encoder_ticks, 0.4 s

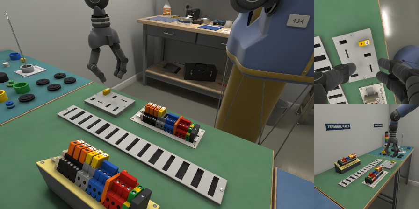R joints 12 125 -41 119 -49 22 -35, 402 -728 120, 1 8 -100, -81 59 4, 42, tips 0 -33 176, 15 32 178, -15 31 178. Torso joints 630. Camera 983 -429 418, -81 -15 -56, -21 98 5
2182,3472,1581,3398,1488,2302,1653,42,0,-33,176,15,32,178,-15,31,178,630

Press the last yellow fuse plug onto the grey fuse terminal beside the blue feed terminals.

2192,3446,1513,3379,1527,2256,1617,42,0,-33,176,15,32,178,-15,31,178,630
